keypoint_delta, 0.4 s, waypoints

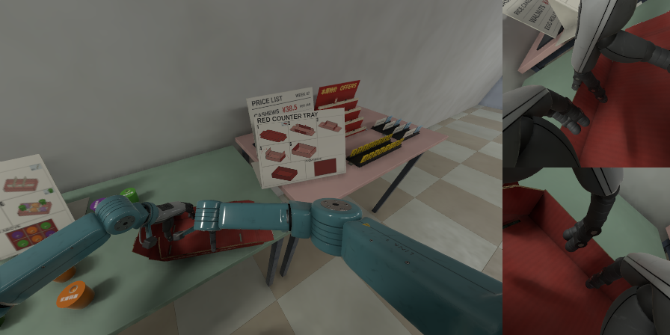R -138 551 320, 2 100 -8, -24 8 97, 96, tips 14 -38 104, 21 104 125, 3 158 96. L -239 521 315, 1 100 2, -50 2 -86, 80, tips 15 1 124, 21 -94 126, 5 -94 125. Base. Camera 1386, 0 64 77, 100 0 0

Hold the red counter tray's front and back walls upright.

R501510503500500501500499501t501501502i500502500m502495507 L494487501496500497506500502t500500500i500500500m499500500 B500500500
